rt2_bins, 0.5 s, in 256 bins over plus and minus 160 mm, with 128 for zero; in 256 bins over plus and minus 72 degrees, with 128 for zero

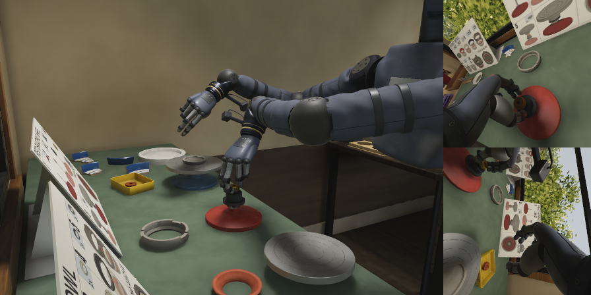R 619 -335 211, 66 -13 -74, 27 96 7, 53, tips 15 13 124, 24 81 125, 6 80 125, -10 40 66, -22 39 59. L 499 -105 99, 0 0 -100, -67 -74 0, 36, tips 15 -21 124, 24 -72 125, 6 -72 125, -10 -40 66, -21 -39 59. Base. Camera 644 800 434, -12 -96 -24, -99 12 0

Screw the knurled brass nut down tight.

0 128 128 128 128 128 128 114 128 128 128 128 128 128 128 128 128 128 128 128 128 128 128 128 128 128 128 128 128 188 128 123 128 128 133 128 128 132 128 128 128 128 128 128 128 128 128 128
